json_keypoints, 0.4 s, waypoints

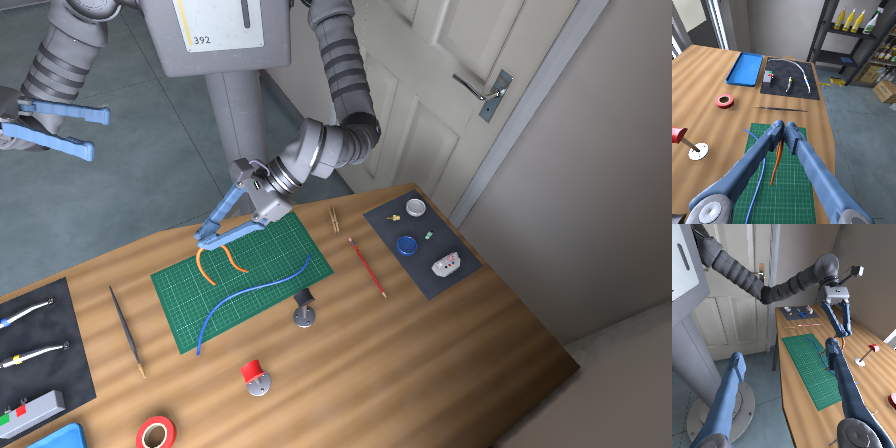R 381 -250 1133, 12 92 -38, 96 0 29, 124. L 598 -90 1058, 19 -82 -54, -97 -23 0, 1. Camera 956 8 1620, -51 20 -84, 25 96 7
{"right": {"points": [366.7, -360.4, 1179.4, 311.6, -250.4, 1112.8, 449.5, -250.5, 1154.2]}, "left": {"points": [575.2, 8.1, 1122.9, 587.8, -92.5, 1057.9, 608.0, -87.8, 1057.8]}}

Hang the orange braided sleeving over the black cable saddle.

{"left": {"points": [588.1, 23.9, 1119.7, 602.9, -76.4, 1054.7, 622.3, -71.5, 1054.7]}}
